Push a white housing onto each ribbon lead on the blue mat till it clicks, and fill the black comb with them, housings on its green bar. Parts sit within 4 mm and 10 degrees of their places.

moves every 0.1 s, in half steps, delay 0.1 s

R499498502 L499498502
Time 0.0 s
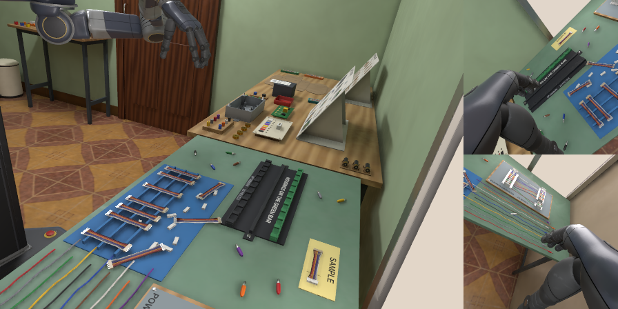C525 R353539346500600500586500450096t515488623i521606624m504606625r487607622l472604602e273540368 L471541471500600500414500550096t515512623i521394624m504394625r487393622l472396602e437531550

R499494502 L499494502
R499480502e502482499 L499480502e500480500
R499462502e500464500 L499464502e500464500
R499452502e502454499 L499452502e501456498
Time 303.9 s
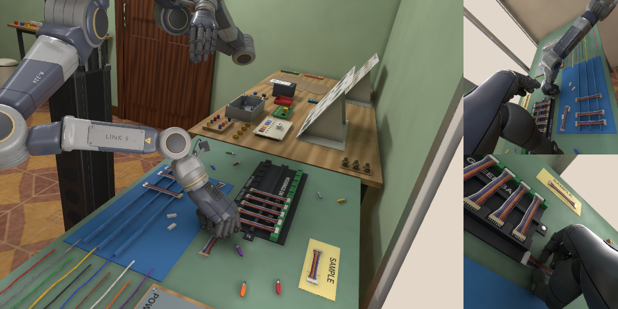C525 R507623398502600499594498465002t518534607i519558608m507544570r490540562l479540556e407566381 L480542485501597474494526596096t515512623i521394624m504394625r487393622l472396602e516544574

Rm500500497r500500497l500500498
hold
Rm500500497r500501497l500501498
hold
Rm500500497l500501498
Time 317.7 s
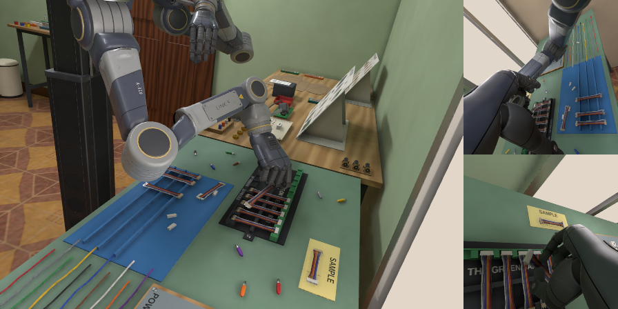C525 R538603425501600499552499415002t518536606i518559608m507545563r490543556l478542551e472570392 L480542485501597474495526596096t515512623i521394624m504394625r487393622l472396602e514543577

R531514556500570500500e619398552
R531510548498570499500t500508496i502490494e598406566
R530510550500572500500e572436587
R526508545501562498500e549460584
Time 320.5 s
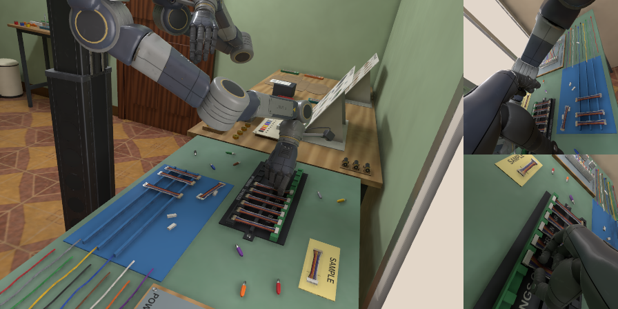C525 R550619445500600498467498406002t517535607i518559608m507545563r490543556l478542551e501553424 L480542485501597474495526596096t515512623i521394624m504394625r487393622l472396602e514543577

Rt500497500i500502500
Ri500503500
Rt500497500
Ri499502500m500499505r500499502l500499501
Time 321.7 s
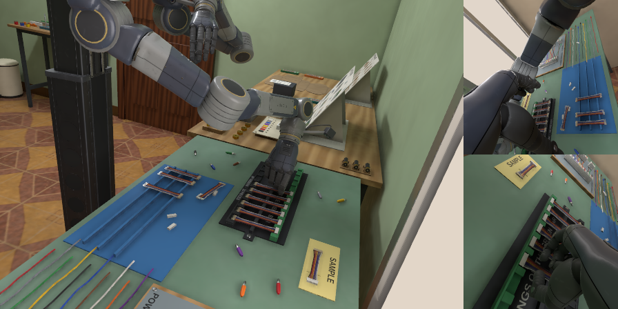C525 R550617445500600498467498406007t517531606i518563608m507543573r490539564l479539559e501552423 L480542485501597474495526596096t515512623i521394624m504394625r487393622l472396602e514543577

R502476497500482500500
R509468494500464500500e503478472
R516478492500444500500e500476460
R523492490500426500500e493482450
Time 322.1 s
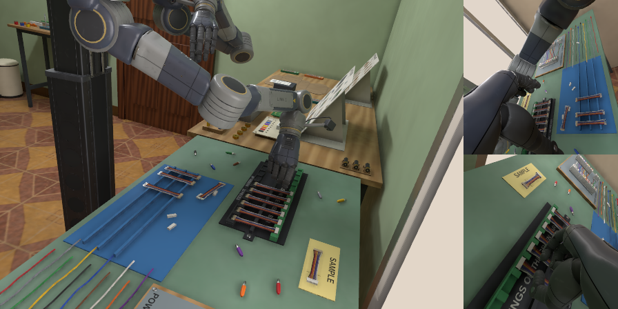C525 R551611445500600498481498402007t517531606i518563608m507543574r490540566l478539559e502549420 L480542485501597474495526596096t515512623i521394624m504394625r487393622l472396602e514543577

R525498486500416500500e487482438
R525498486500412500500e480480430
R524500485500410500500e474480425
R524498485500408500500e467474420
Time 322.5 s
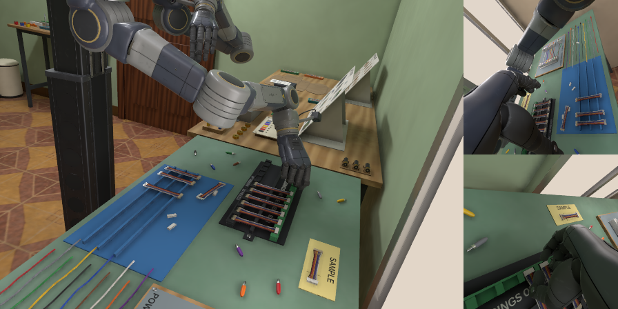C525 R557610442501600498541498409007t517531606i518563608m507543574r490540566l478539559e499545407 L480542485501597474495526596096t515512623i521394624m504394625r487393622l472396602e514543577

R522498484501408498500e462474421
R520498483501410498500e455474424
R517498480500410500500e455476434
R516498482502412501500e458472443
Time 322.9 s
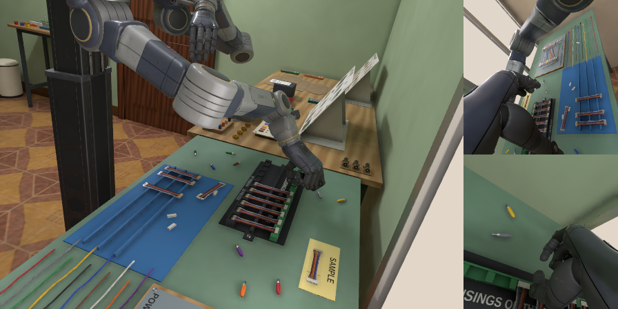C525 R562611439502600499590498456007t517531606i518563608m507543574r490540566l478539559e491539390 L480542485501597474495526596096t515512623i521394624m504394625r487393622l472396602e514543577

R512498484503422500500e470470460
R509498484501434498500e483452472
R506498485501440498500e495454486
R505496486501446498500e494474491
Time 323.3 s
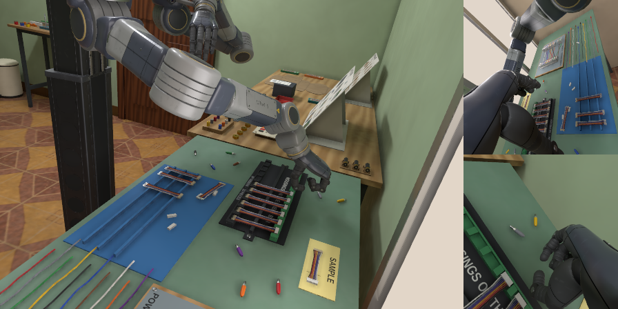C525 R565611435501600500598499520007t517531606i518563608m507543574r490540566l478539559e484529380 L479542485501597474495526596096t515512623i521394624m504394625r487393622l472396602e514543577

R502496487501452498500
R500498487500456500500
R498498489500454500500e484544495
R494498488500446500500e489548502
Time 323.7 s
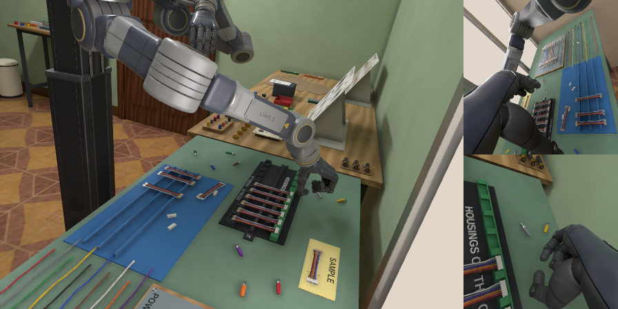C525 R566610432501600500587499549007t517531606i518563608m507543574r490540566l478539559e482531378 L480542485501597474495526596096t515512623i521394624m504394625r487393622l472396602e514543577

R491498486500438500500e493552510
R486498485500434500500e504546518
R477500480500422500500e517530528
R468500473501412498500e529516534
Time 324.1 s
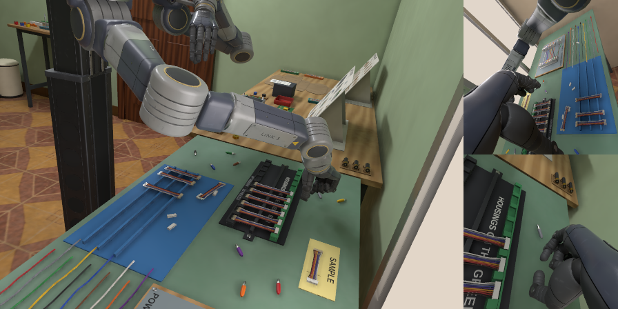C525 R564610429500600501558499582007t517531606i518563608m507543574r490540566l478539559e481541380 L480542485501597474495526596096t515512623i521394624m504394625r487393622l472396602e514543577

R454498471501408498500e534502535
R438498469498408499500e531494528
R421498466497410500500e515492514
R408500463497414500500e501488496
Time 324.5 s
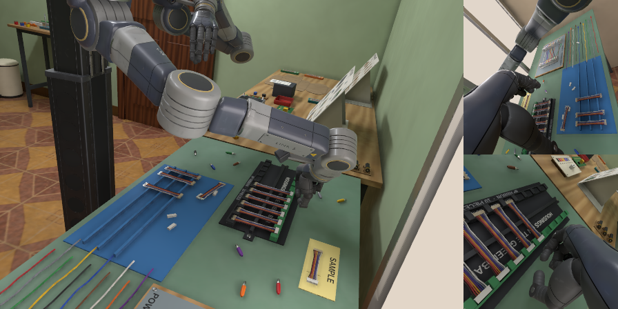C525 R553610422500600502486498599007t517531606i518563608m507543574r490540566l478539559e487542386 L480542485501597474495526596096t515512623i521394624m504394625r487393622l472396602e514543577

R398500463499426502500
R394498465499438502500
R392500467497448500500e451494456
R391500468497456500500e445488454
